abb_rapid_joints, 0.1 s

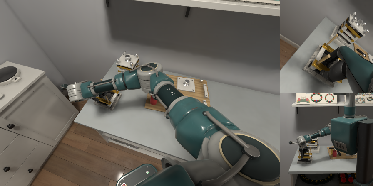R joints 71 11 -96 79 40 -94 120, 590 14 75, 2 2 -100, 70 -72 0, 13, tips 15 32 125, 21 60 127, 5 59 125, -10 40 66, -21 39 60. Torso joints 760. Base. Head -26 54. Camera 121 -34 672, 53 -26 -81, -44 -90 0
MoveAbsJ [70.7,11.0,-95.8,78.6,39.6,-93.9,119.6], vmax, fine, tool0;
g_MoveTo 12.8;
Set_thumb [15.1,31.7,125.1];
Set_index [20.8,59.7,126.6];
Set_middle [5.4,59.2,125.3];
Set_ring [-9.7,39.9,65.9];
Set_little [-21.2,38.8,60.0];
Set_torso [760.4];
Set_base [0.0,0.0,0.0];
Set_head [-26.3,53.6];

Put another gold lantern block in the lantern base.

MoveAbsJ [69.9,10.8,-96.1,77.9,39.0,-93.1,119.8], vmax, fine, tool0;
g_MoveTo 0.4;
Set_thumb [15.9,50.3,119.2];
Set_index [20.2,50.3,123.6];
Set_middle [5.3,51.7,121.8];
Set_ring [-10.1,40.1,65.9];
Set_little [-20.9,38.8,60.2];
Set_base [0.0,0.1,0.0];
